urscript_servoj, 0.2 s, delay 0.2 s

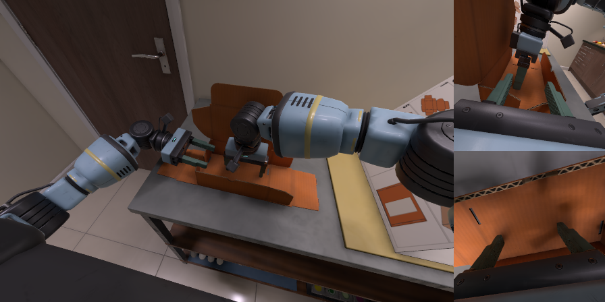R joints 121 1 -108 73 93 -72 74, 541 41 835, 9 0 -100, 3 100 0, 99. L joints 64 41 -36 84 129 -71 99, 523 157 892, -4 -98 -17, -100 4 -1, 60. Torso joints 385. Base. Head 13 47. Camera 196 19 1288, 67 16 -73, 23 -97 0
servoj([2.1198, 0.0155, -1.8848, 1.2825, 1.6300, -1.2622, 1.2947]) # right
rq_move(26) # right
servoj([1.1185, 0.7149, -0.6304, 1.4722, 2.2488, -1.2446, 1.7247]) # left
rq_move(116) # left
set_torso([0.385])
set_base([0.000, 0.000, 0.0000])
set_head([0.2322, 0.8207])

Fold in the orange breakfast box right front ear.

servoj([2.2036, 0.0867, -1.8324, 1.3966, 1.7021, -1.3405, 1.3072]) # right
rq_move(122) # right
servoj([1.1172, 0.7035, -0.6389, 1.4529, 2.2332, -1.2384, 1.7130]) # left
rq_move(114) # left
set_torso([0.384])
set_base([0.000, 0.000, -0.0001])
